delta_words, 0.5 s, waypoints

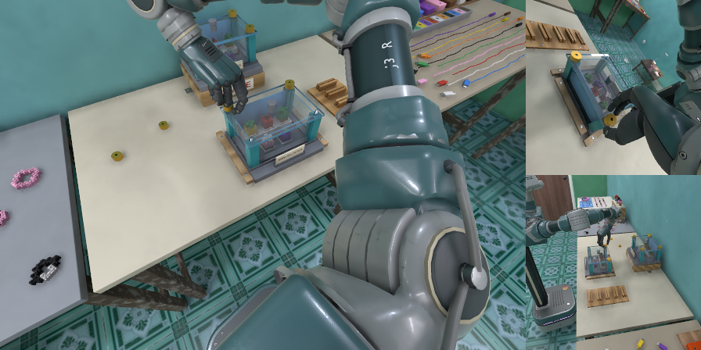R -79 333 411, -1 100 -1, 89 0 -47, 29, tips 15 25 125, 24 69 125, 6 69 125, -10 41 66, -21 39 60. Base. Head -41 57. Camera 453, 0 84 54, 100 0 0

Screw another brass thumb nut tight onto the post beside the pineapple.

R right 0 cw 3 close 12t500507499i500495500m500495500r500500499l500500500 B500500500
